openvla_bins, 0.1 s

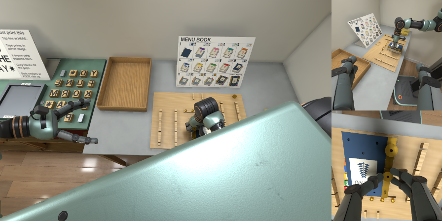R 153 93 780, 0 44 90, -99 11 -6, 13, tips 0 -15 144, 12 15 146, -12 15 146. L -256 33 497, 80 -7 59, 37 83 -41, 126, tips 0 75 145, 12 -74 147, -12 -74 147. Base. Camera 816, 0 -44 -90

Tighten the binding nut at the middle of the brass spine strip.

128 128 127 127 147 166 0 128 128 128 128 128 128 128 128 128 128 128 128 128 128 128 255 128 128 128 128 128 128 128 128 128 128 128 128
